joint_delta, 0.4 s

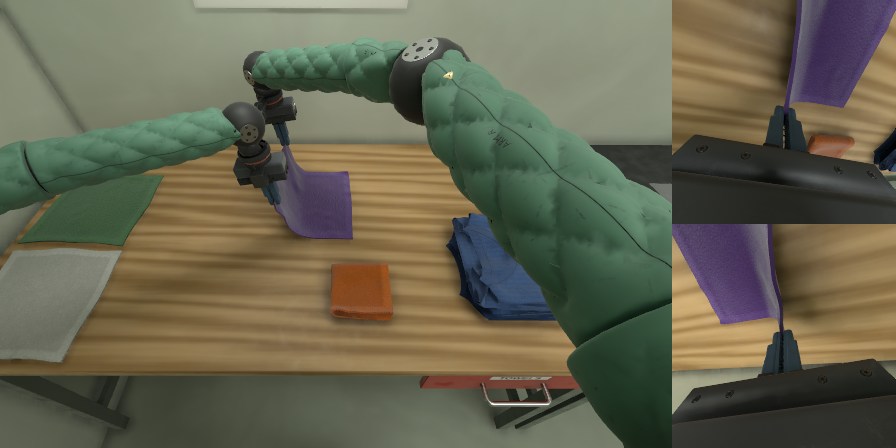R joints 91 -8 -117 42 104 -80 48, 974 153 928, 0 -17 -99, 0 99 -17, 3. L joints 72 46 -84 109 80 -79 62, 728 154 928, 0 -17 -99, 0 -99 17, 4. Torso joints 741. Base. Head 0 48. Camera 146 5 1497, 66 0 -75, 0 -100 0

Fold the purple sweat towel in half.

R503529514535503522503497 L509480490500481476524502 B500500500
